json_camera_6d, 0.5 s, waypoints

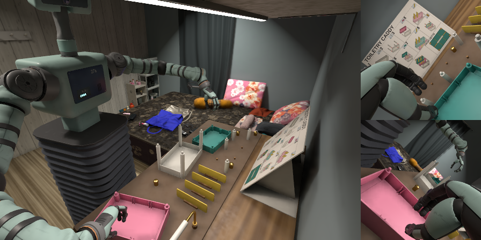R -179 301 500, 11 71 70, 27 -70 67, 24, tips 12 21 104, 18 58 105, 3 58 105. L 170 -65 974, 8 92 38, -66 -24 71, 30, tips 13 -18 104, 17 -61 105, 3 -60 105. Base. Camera 1374, -2 -90 -44
{"right": {"position": [-0.179, 0.301, 0.500], "rotation": [-0.957, -0.110, 0.268, 0.266, -0.696, 0.667], "gripper": 0.024, "thumb": [0.012, 0.021, 0.104], "index": [0.018, 0.058, 0.105], "middle": [0.003, 0.058, 0.105]}, "left": {"position": [0.170, -0.065, 0.974], "rotation": [-0.748, 0.305, -0.589, -0.659, -0.236, 0.714], "gripper": 0.030, "thumb": [0.013, -0.018, 0.104], "index": [0.017, -0.061, 0.105], "middle": [0.003, -0.060, 0.105]}, "base": [0.000, 0.000, 0.000]}

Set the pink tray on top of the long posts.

{"right": {"position": [-0.179, 0.315, 0.507], "rotation": [-0.958, -0.107, 0.265, 0.262, -0.695, 0.670], "gripper": 0.024, "thumb": [0.012, 0.021, 0.104], "index": [0.017, 0.059, 0.106], "middle": [0.004, 0.058, 0.105]}, "left": {"position": [0.170, -0.065, 0.974], "rotation": [-0.748, 0.305, -0.590, -0.659, -0.236, 0.714], "gripper": 0.030, "thumb": [0.013, -0.018, 0.104], "index": [0.017, -0.061, 0.105], "middle": [0.003, -0.060, 0.105]}, "base": [0.000, 0.000, 0.001]}
